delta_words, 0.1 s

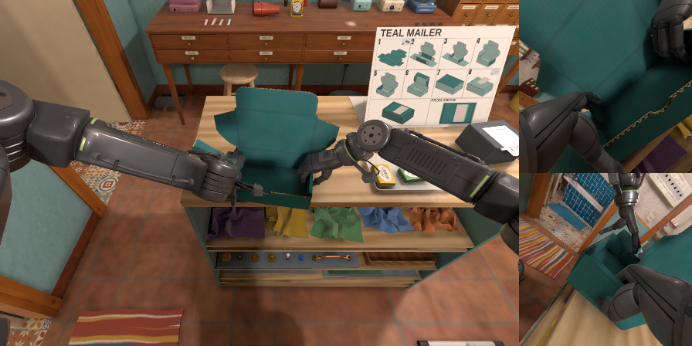R 137 517 395, -10 100 1, -99 -10 13, 3, tips 13 36 101, 15 51 104, 2 51 104, -10 51 101, -24 52 92. L -56 497 387, 1 99 14, -11 14 -98, 81, tips 13 24 96, 18 -102 96, 4 -103 97, -10 -106 92, -24 -99 77. Base. Head 0 50. Camera 1375, 0 77 64, 100 0 0

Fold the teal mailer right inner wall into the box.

R right 4 tipaway 1 cw 1 tipleft 6 close 3t504530480i501478489m501488494r501494498l501497499 L down 4 near 1 tipnear 1t500500500i500499500m500501501r499513506l500500500 B500500500
